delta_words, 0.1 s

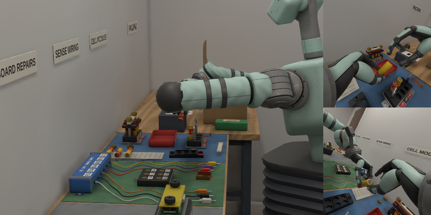R 82 397 2002, -25 76 -59, -72 -56 -41, 19, tips 13 18 104, 13 61 105, 6 37 62. L 66 440 1962, 30 64 71, 92 0 -39, 6, tips 13 -26 104, 13 -52 105, 6 -38 52. Base. Camera 588, 0 21 98, 100 2 0

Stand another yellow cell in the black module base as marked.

R left 1 down 6 near 5 tipnear 1 ccw 1 open 1t500500500m500500500 L right 0 tipaway 0 close 6t500489497i502511497m500500501 B500500500
